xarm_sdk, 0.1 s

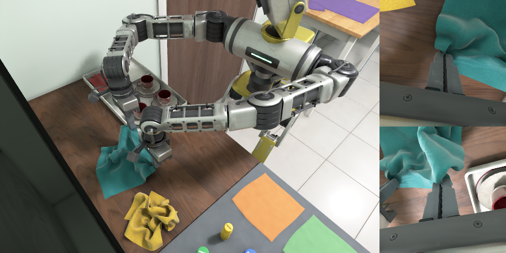R 490 -234 107, 7 20 -98, -28 -94 -21, 2. L 518 -95 46, 0 0 -100, -21 -98 0, 2. Base. Camera 813 236 750, -53 -38 -76, -63 78 5
right.set_servo_cartesian([490.0, -234.0, 107.0, -167.9, -0.3, -16.8])
right.set_gripper_position(17)
left.set_servo_cartesian([517.6, -95.5, 46.2, 180.0, 0.0, -12.2])
left.set_gripper_position(16)
base.move(0.0, 0.0, 0.0)

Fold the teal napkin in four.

right.set_servo_cartesian([489.9, -234.1, 107.0, -167.9, -0.3, -16.8])
right.set_gripper_position(41)
left.set_servo_cartesian([517.5, -92.4, 52.2, 180.0, 0.0, -11.7])
left.set_gripper_position(0)
base.move(-0.2, 0.0, 0.0)
